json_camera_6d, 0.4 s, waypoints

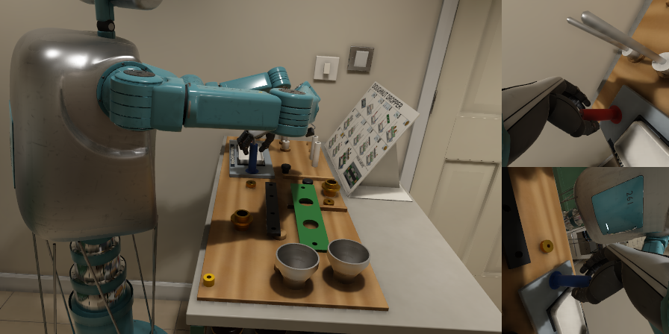R 10 -54 1187, -23 60 77, -93 9 -35, 34, tips 15 22 124, 21 72 126, 4 71 126. L 0 -159 1420, -51 78 35, 1 42 -91, 34, tips 16 -22 124, 21 -71 125, 4 -71 126. Base. Camera 532, 7 -91 -41
{"right": {"position": [0.010, -0.054, 1.187], "rotation": [0.276, 0.795, -0.540, -0.934, 0.088, -0.347], "gripper": 0.034, "thumb": [0.015, 0.022, 0.124], "index": [0.021, 0.072, 0.126], "middle": [0.004, 0.071, 0.126]}, "left": {"position": [0.000, -0.159, 1.420], "rotation": [0.857, 0.465, 0.221, 0.009, 0.416, -0.910], "gripper": 0.034, "thumb": [0.016, -0.022, 0.124], "index": [0.021, -0.071, 0.125], "middle": [0.004, -0.071, 0.126]}, "base": [0.000, 0.000, 0.000]}

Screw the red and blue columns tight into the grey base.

{"right": {"position": [0.010, -0.054, 1.187], "rotation": [0.278, 0.794, -0.541, -0.933, 0.091, -0.347], "gripper": 0.029, "thumb": [0.015, 0.026, 0.124], "index": [0.021, 0.067, 0.126], "middle": [0.004, 0.067, 0.126]}, "left": {"position": [0.000, -0.159, 1.420], "rotation": [0.860, 0.459, 0.223, 0.014, 0.416, -0.909], "gripper": 0.030, "thumb": [0.015, -0.027, 0.124], "index": [0.021, -0.069, 0.125], "middle": [0.004, -0.067, 0.126]}, "base": [0.000, 0.000, 0.000]}
